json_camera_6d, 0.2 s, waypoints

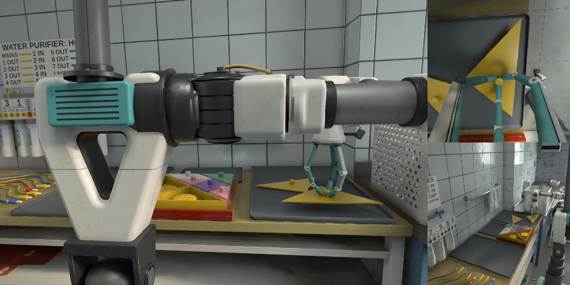R 328 145 761, 4 99 15, -66 14 -74, 12, tips 0 -12 198, 11 6 198, -11 6 199. Base. Camera 324, -4 -99 -15
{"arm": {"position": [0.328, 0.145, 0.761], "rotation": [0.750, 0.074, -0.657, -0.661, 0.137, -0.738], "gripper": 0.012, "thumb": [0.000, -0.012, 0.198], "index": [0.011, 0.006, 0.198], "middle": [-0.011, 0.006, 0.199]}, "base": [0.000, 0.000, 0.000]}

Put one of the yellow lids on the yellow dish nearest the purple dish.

{"arm": {"position": [0.310, 0.100, 0.755], "rotation": [0.750, 0.073, -0.657, -0.660, 0.136, -0.739], "gripper": 0.000, "thumb": [0.000, 0.001, 0.194], "index": [-0.007, -0.005, 0.191], "middle": [0.008, -0.005, 0.191]}, "base": [0.000, 0.000, 0.000]}
